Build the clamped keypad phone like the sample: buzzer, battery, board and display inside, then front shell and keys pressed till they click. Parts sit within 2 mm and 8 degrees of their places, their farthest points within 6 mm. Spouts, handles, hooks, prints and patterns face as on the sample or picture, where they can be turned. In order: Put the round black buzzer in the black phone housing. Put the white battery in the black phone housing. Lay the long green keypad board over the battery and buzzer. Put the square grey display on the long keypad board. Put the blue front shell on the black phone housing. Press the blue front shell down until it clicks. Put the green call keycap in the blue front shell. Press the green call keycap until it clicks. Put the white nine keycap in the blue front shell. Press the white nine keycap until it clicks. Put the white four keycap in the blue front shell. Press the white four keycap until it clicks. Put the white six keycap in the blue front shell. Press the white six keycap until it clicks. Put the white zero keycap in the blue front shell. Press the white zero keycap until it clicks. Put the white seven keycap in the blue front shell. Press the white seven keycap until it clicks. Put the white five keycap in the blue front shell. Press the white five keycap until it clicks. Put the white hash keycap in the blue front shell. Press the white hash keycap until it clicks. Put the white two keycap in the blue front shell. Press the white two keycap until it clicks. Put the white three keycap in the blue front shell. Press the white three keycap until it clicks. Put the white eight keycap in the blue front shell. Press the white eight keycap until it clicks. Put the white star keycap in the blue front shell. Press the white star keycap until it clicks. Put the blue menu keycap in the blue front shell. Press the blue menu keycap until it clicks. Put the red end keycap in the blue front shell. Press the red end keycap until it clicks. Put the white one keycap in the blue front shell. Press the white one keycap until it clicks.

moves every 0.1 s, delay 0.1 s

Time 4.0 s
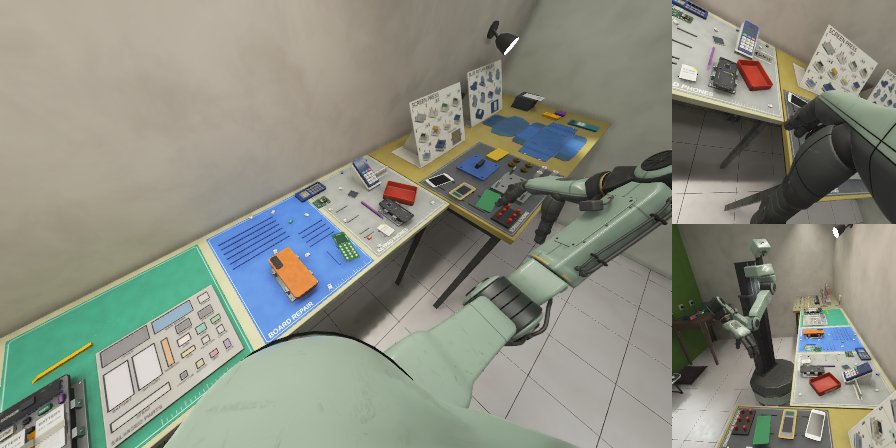C549 R624612354500600500477500597115t519487648i527625649m505626650r484626645e577606290 E487549

hold
Rm500498500
Ri497500500m500477498r500488501
Ri495500500m501448482r500451492
Ri493500499m502436455r502430465
Rm502455450r503442438
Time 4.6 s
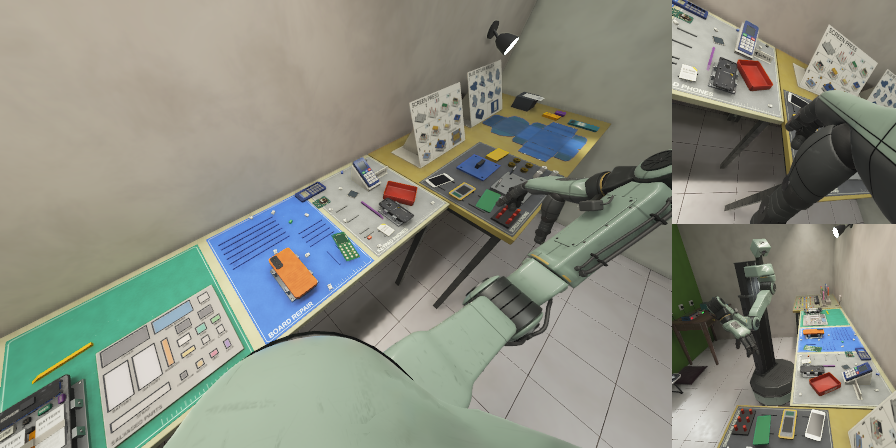C549 R624612354500600500477500597091t519487648i522623649m506571629r483575635e577606290 E487549

Rm502481465r503474446
Rm501496487r501495471
Rm500498492
Ri500501500m500500494
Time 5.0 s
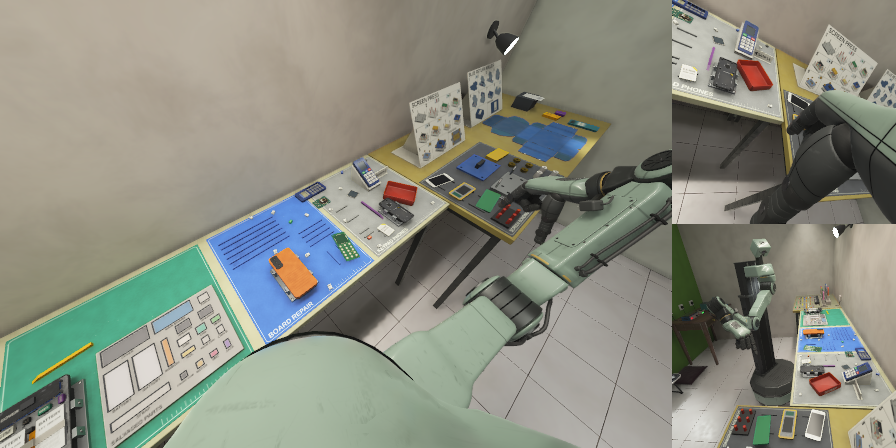C549 R624612354500600500477500597081t520487647i520621650m508553594r487548581e577606290 E487549

R498501501t500503501i500497500m500500496r500500499
R494503502500501500500t500507501i500493500
R488507505500502500500t500510501i500491500
R483511507500503500500t500511500i500491500
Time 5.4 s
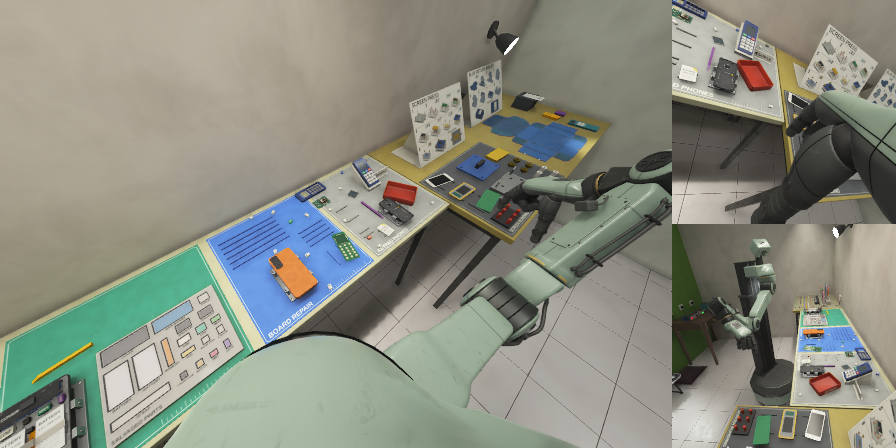C549 R621613355500600500478500598070t520494649i520613650m508553590r487548580e575609291 E487549

R476515509500504500500t500510500i500490500
R469519510500505500500t500510500i500490498
R463522511500505500500t500510500i500489492
R459523510500506500500t500510495i501490486
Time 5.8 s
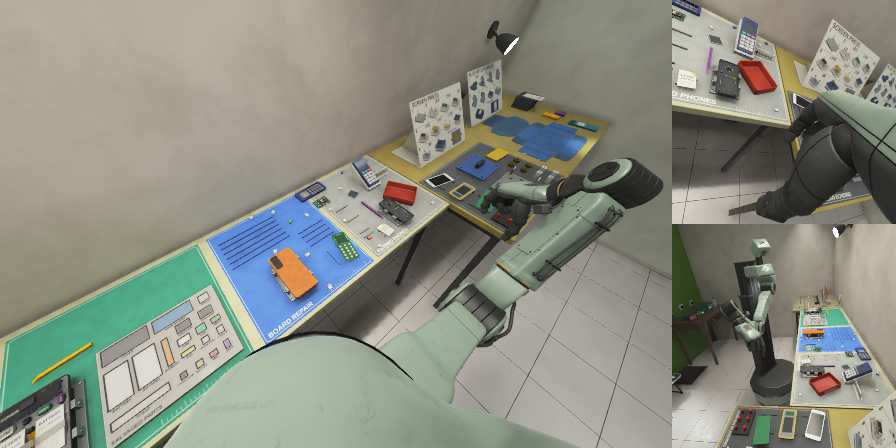C549 R608621359500600500486500599050t520507649i520599647m508553590r487548580e565621292 E487549

R457524508500506501500t501511488i502491484
R456524506499506501500t501510484i502492489
R455523504499506500500t501507486i501491495
R455522503500505500500t501507491i501490499
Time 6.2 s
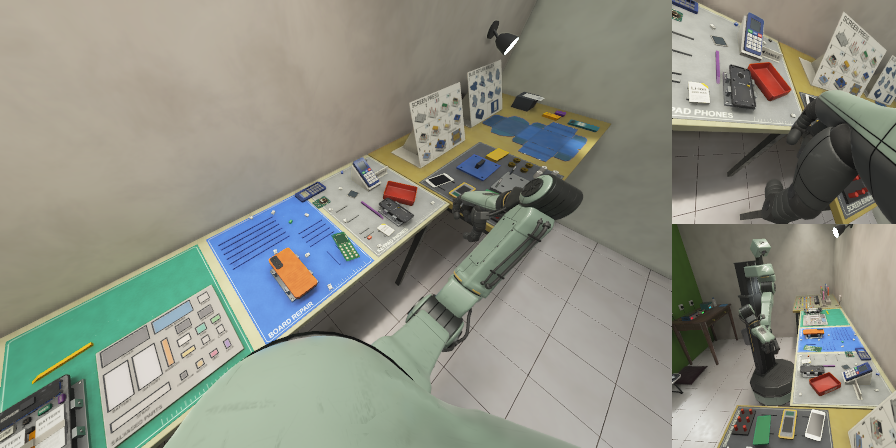C549 R588632362501600500495500600030t521521633i522587631m508553590r487548580e550636292 E487549

R455522501500505501500t501508496i501494500
R455522499500505501500t501510498i501495499
R456520498500505500500i500496500
R459518497500505500500t500503500i500497500
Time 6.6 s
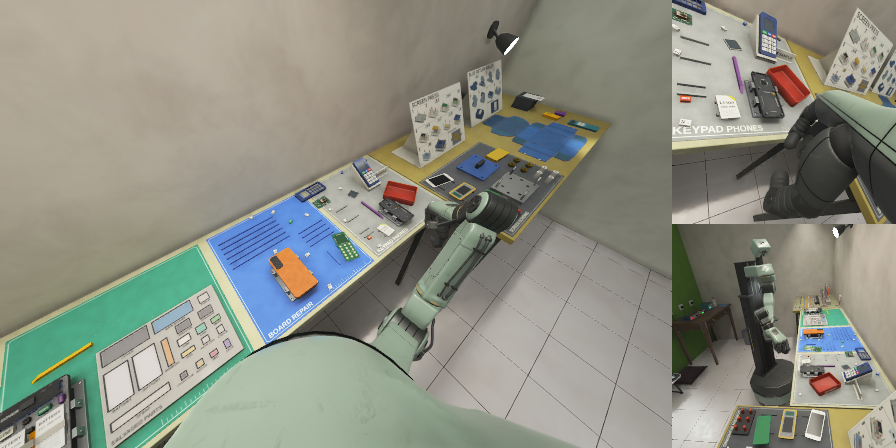C549 R569641361501600500503500600015t522531629i523579630m508553590r487548580e535648288 E487549

R465516496500504501500t500501500
R472513496499503501500t500502500
R480510497t500503500
R487507499500501500500t500501499i500497499m500500499r500500499
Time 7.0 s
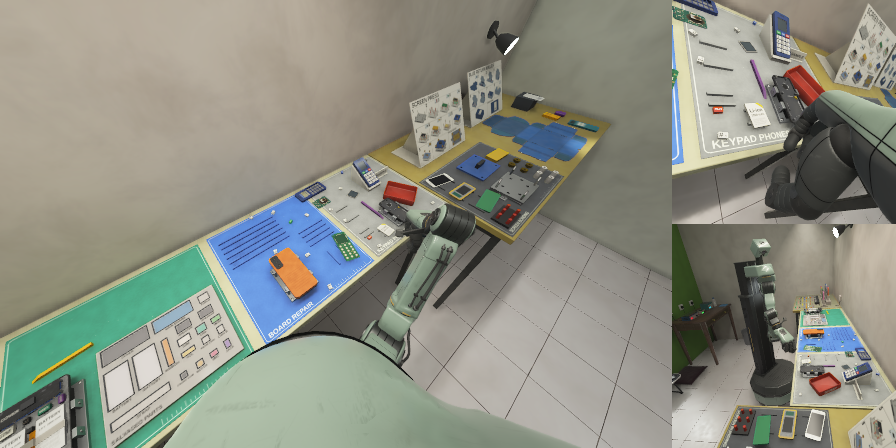C549 R556647360500600500508500600012t522534629i523578631m508553590r487548580e525654283 E487549

R493504499t500505498i501493497m500500496r500500497
Rt500499500i500499500m500500501r500500501
Rt500500501i500502501m500500502r500500501
Rt500499501m500500502
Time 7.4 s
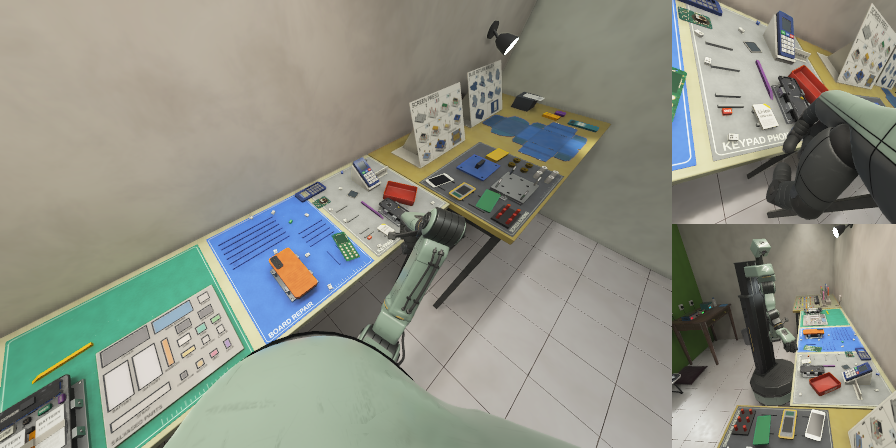C549 R554648360500600500509500600010t522535628i524575630m508552589r487548580e523655282 E487549

hold
R499498500
R499493500e500493501
R500486500e500486500
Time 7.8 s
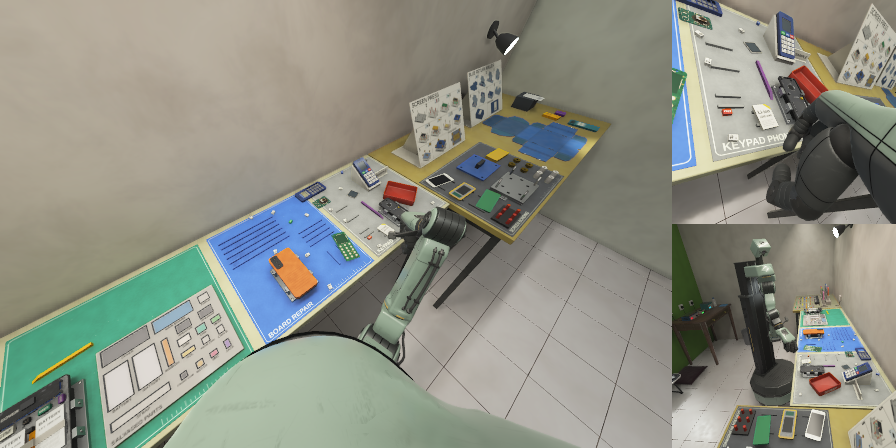C549 R554648360500600500509500600010t522535629i524577631m508552590r487548580e523655282 E487549

R501481500e501480500
R500477500e502478502
R500475500e502478503
R500477500e501479502
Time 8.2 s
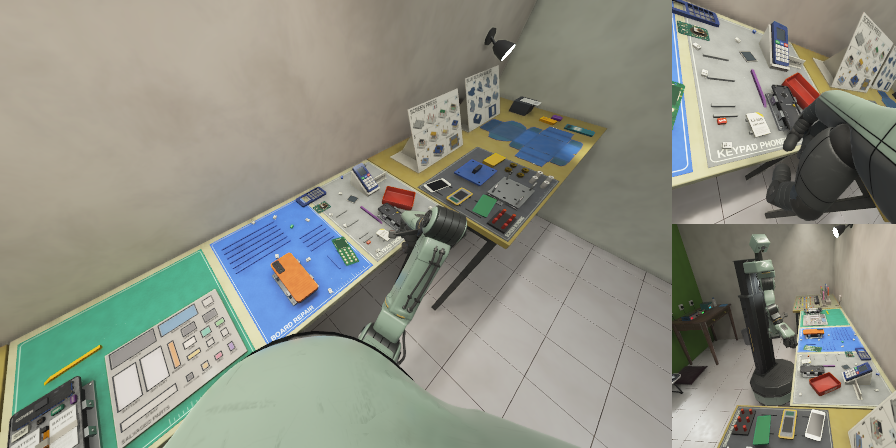C549 R554646360500600500509500600010t522535628i524577631m508552590r487548580e524655283 E487549

R500480500e500480500
R500481500e500480500
R500480500e500480500
R500480500e500480500
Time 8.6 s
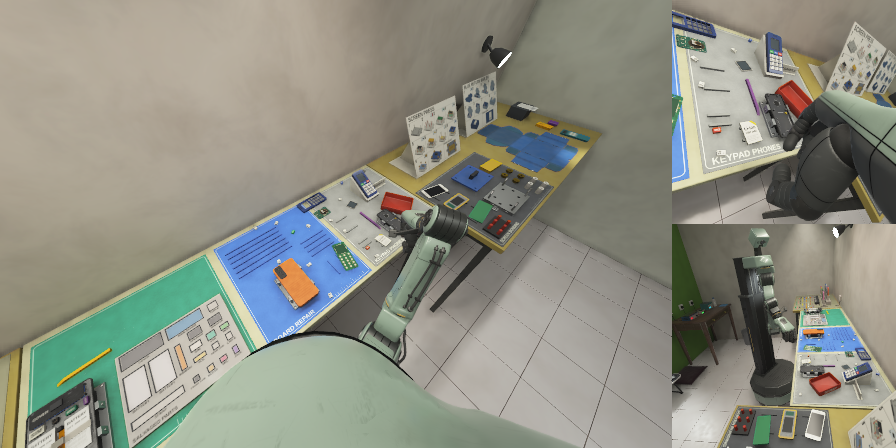C549 R554646360500600500509500600010t522535628i524577631m508552590r487548580e524654283 E487549

R500480500e500480500
R500481500e500481499
R499481500e500480500
R499481500e499480499
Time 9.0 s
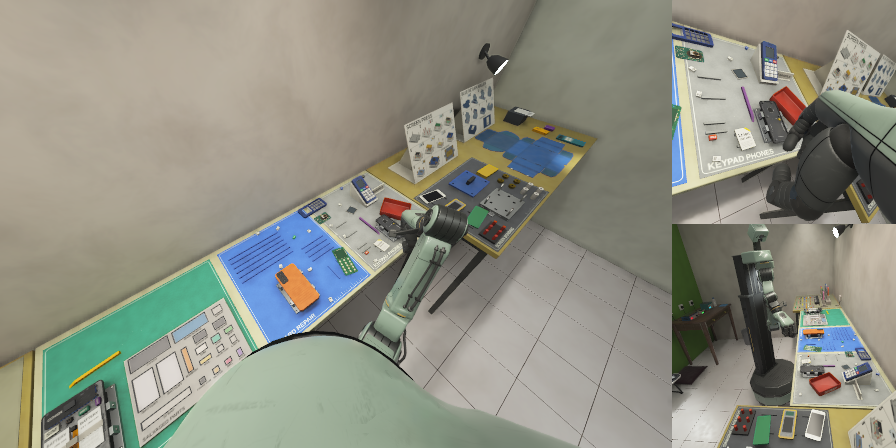C549 R554646360500600500509500600010t522535628i524577631m508552590r487548580e524654283 E487549

R500480500e500479499
R500481500e499480499
R500486500e498482497
R500493500e498489497
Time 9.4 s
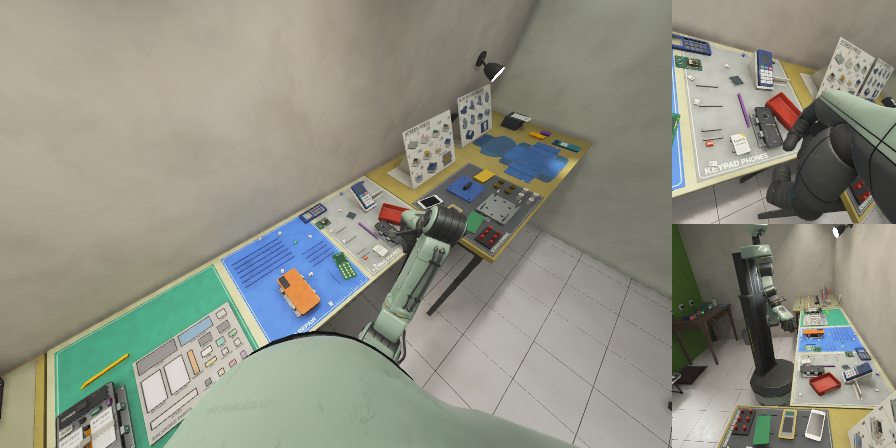C549 R554648360500600500509500600010t522535628i524577631m508552590r487548580e524655283 E487549

hold
hold
hold
hold
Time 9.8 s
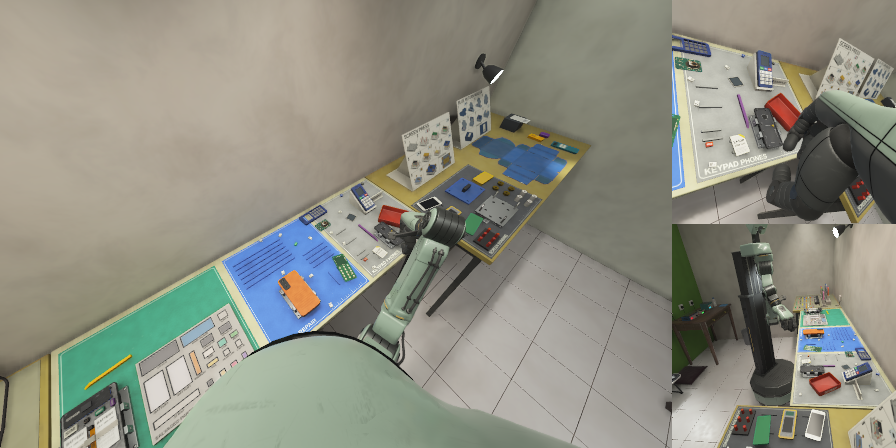C549 R554648360500600500509500600010t522535628i524577631m508552590r487548580e523655282 E487549

hold
B500500498
B500500493
B500500484
B500500476
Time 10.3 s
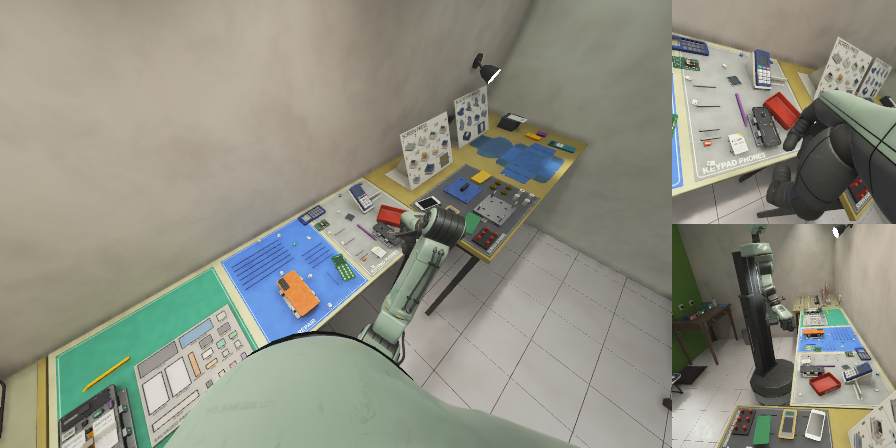C549 R554648360500600500509500600010t522535628i524577631m508552590r487548580e523655282 E487549

R501499499 B500500468
B500500461
B500500455
B500500450
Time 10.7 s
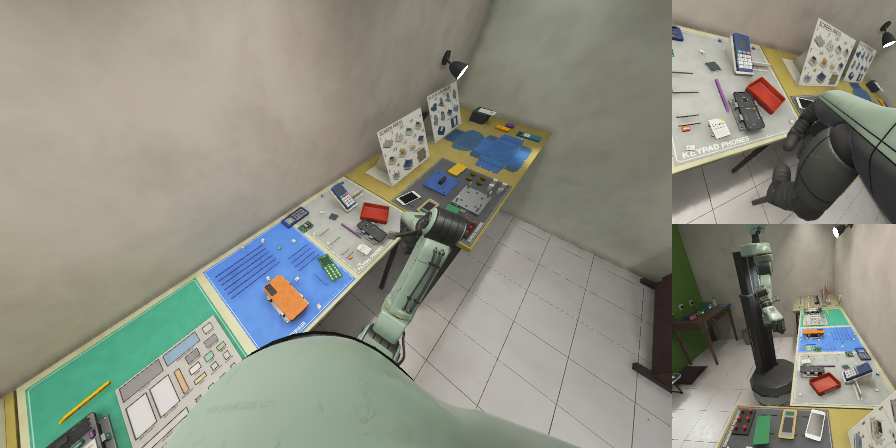C549 R554648360500600500509500600010t522535628i524577631m508552590r487548580e522655283 E487549

R501500500 B500500445
B500500440
B500500437
B500500435
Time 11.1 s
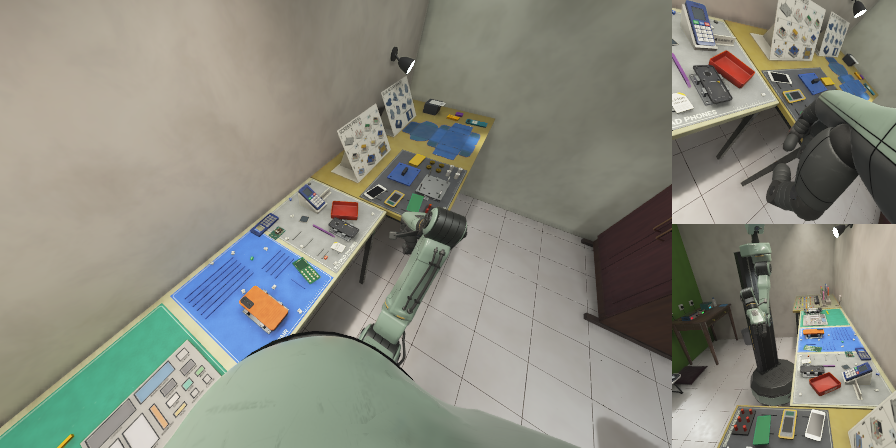C549 R554648360500600500509500600010t522535628i524577631m508552590r487548580e524655282 E487549

B500500434
B500500434
B500500436
B500500438
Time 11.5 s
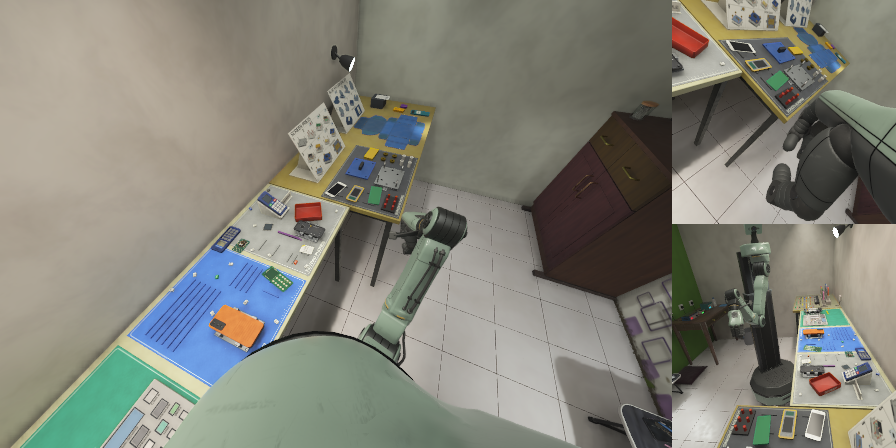C549 R554648360500600500509500600010t522535628i524577631m508552590r487548580e524655282 E487549

B500500440
B500500444
B500500449
B500500455
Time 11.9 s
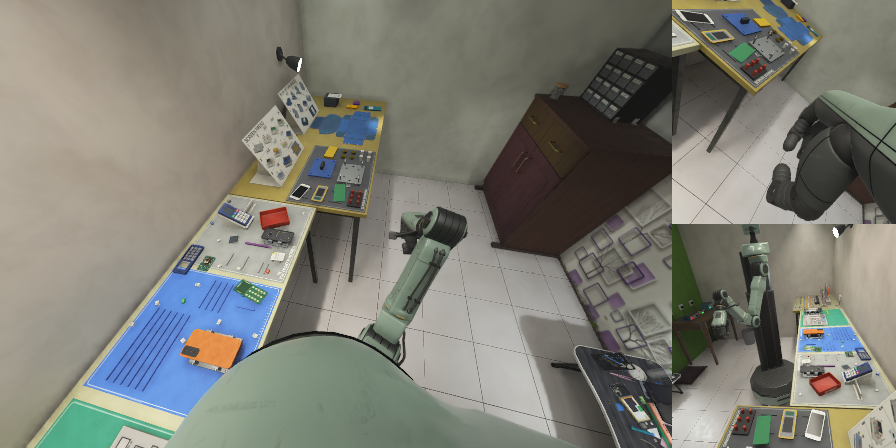C549 R554648360500600500509500600010t522535628i524577631m508552590r487548580e524655282 E487549

B500500462
R499500500 B500500469
B500500476
B500500483
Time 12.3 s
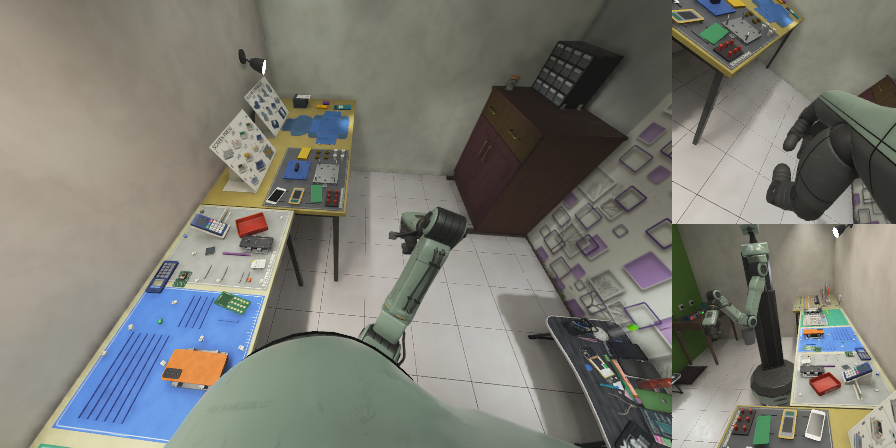C549 R554648360500600500509500600010t522535628i524577631m508552590r487548580e523655282 E487549

R498500500 B500500492
B502500497
B509500498
R500500501 B518500495
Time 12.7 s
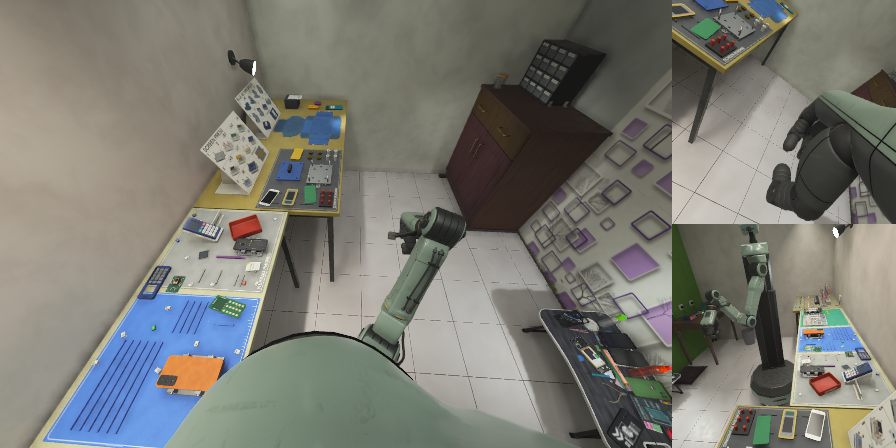C549 R554648360500600500509500600010t522535628i524577631m508552590r487548580e523655283 E487549

B527500491
R500501503 B535500488
B542499486
B548499484
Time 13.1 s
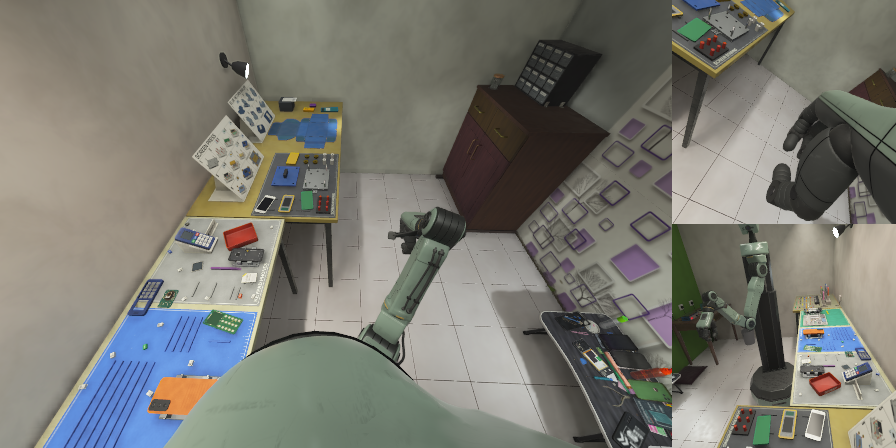C549 R554648360500600500509500600010t522535628i524577631m508552590r487548580e523655282 E487549

B553499484
B557499483
B559499481
B560499480
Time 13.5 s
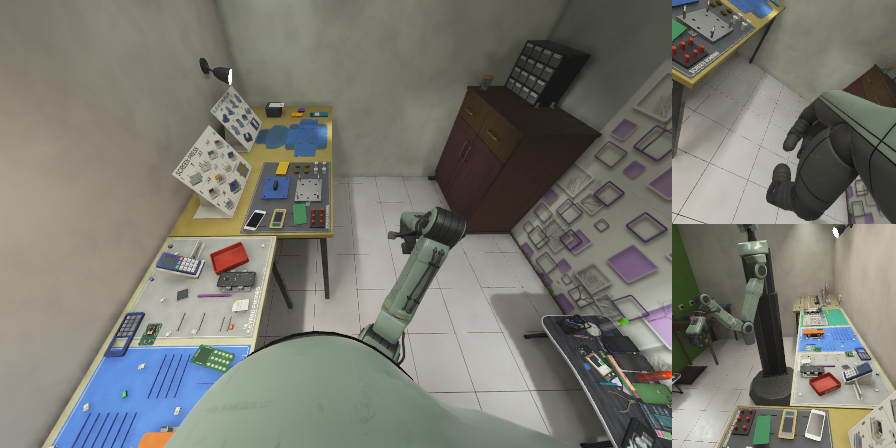C549 R554648360500600500509500600010t522535629i524577631m508552590r487548580e523655282 E487549

B560499480
R501500499 B559499481
R500500500 B555499482
B551499483
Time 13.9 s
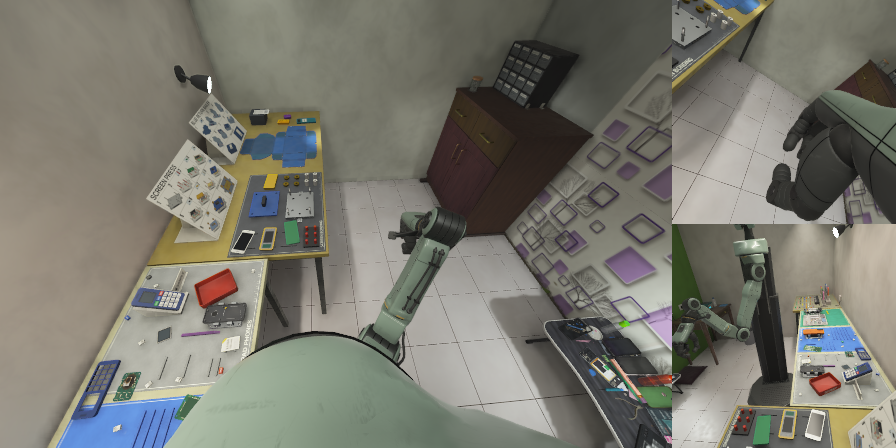C549 R554648359500600500509500600010t522535628i524577631m508552590r487548580e524655282 E487549

B546499485
B539499488
B532500491
B524500494
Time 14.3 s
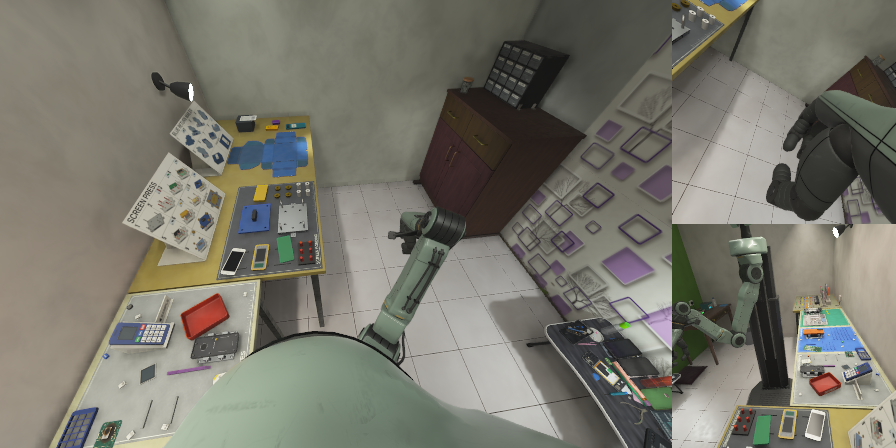C549 R554648359500600500509500600010t522535628i524577631m508552590r487548580e523655282 E487549

B515500494
B506500496
hold
hold
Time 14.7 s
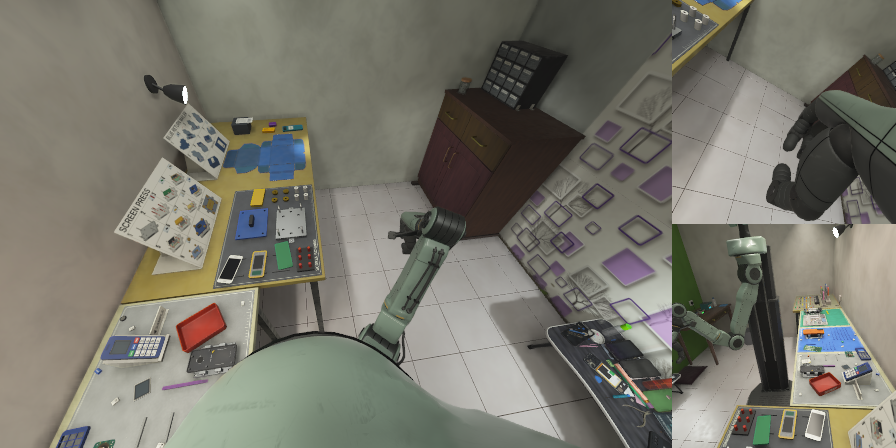C549 R554648360500600500509500600010t522535628i524577631m508552590r487548580e523655282 E487549

hold
hold
E501500
E515501
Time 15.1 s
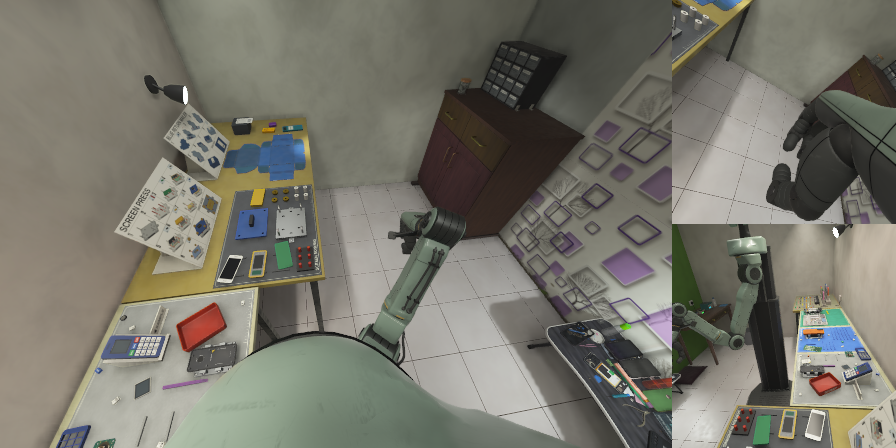C549 R554648359500600500509500600010t522535628i524577631m508552590r487548580e523655282 E487549

E542502
E576504
E606505
E626506
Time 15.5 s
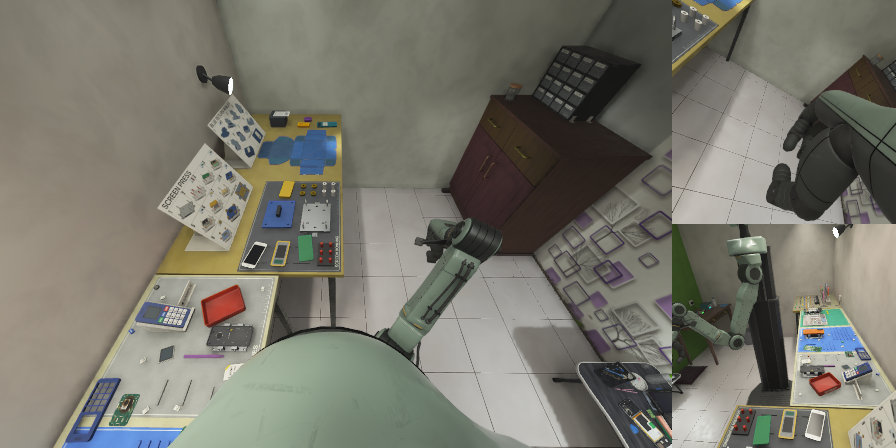C550 R586648340500600500535500594010t522535628i524577631m508552590r487548580e536655274 E502550

E632506
E624506
E601505
E566503
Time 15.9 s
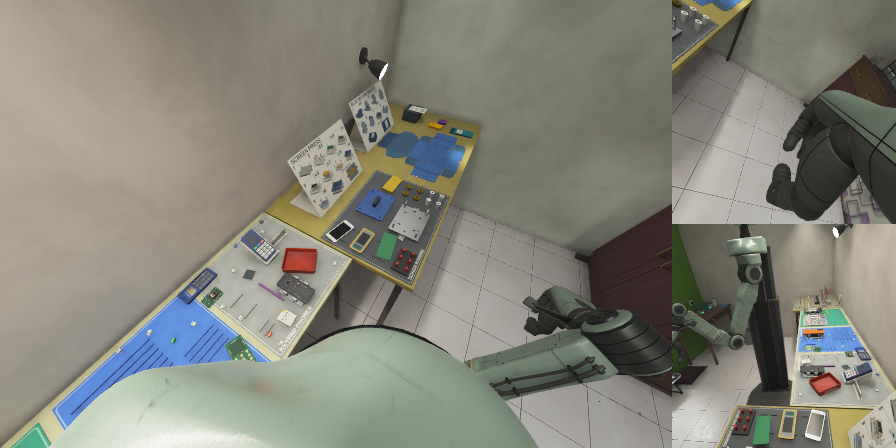C551 R630647280500600500578500562010t522535628i524577631m508552590r487548580e553654249 E533551

hold
hold
hold
hold
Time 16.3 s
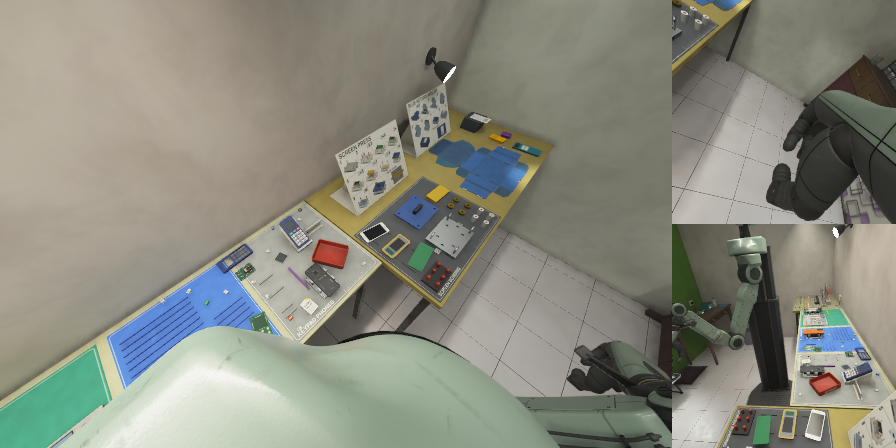C552 R635647265500600500585500552010t522535628i524577631m508552590r487548580e555654243 E540552

hold
hold
R496501504
R491502509500499500500
R484504515501498501500
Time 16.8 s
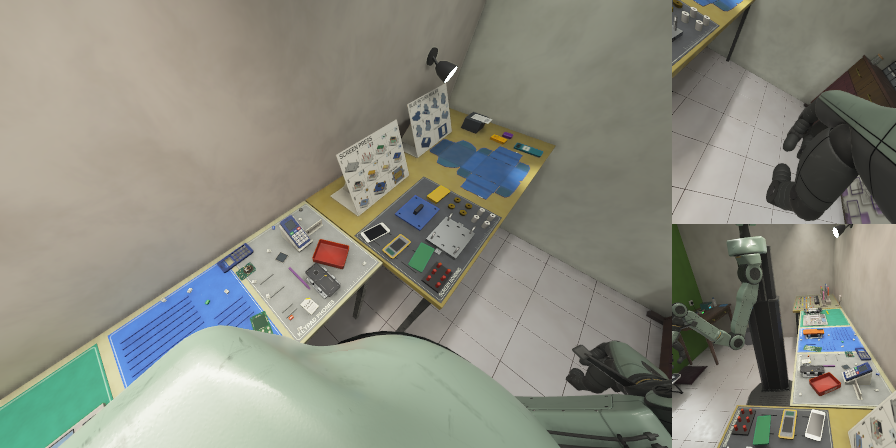C552 R633648266500600500585500553010t522535628i524577631m508552590r487548580e553655244 E540552

R478506520501497501500
R472507527501496501500
R467508532502496501500
R464509535502495501500
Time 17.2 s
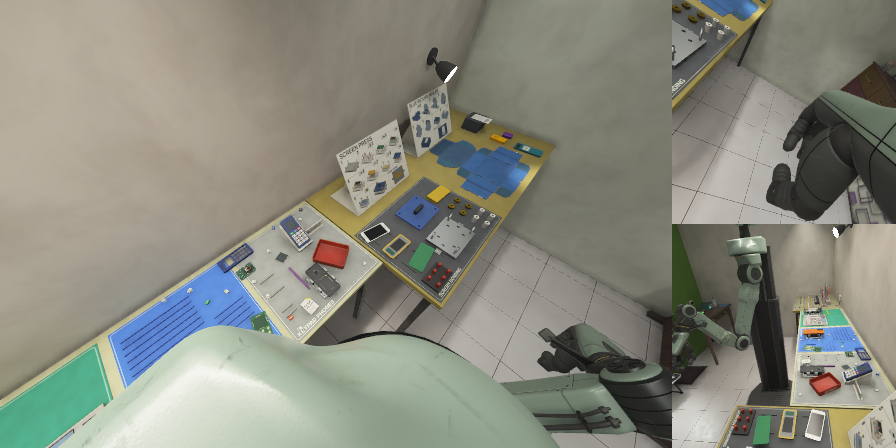C552 R621651278499600502582500557010t522535628i524577631m508552590r487548580e544659247 E540552

R462510536502495502500
R461510536502495502500
R462510536503495502500
R462510537503495502500
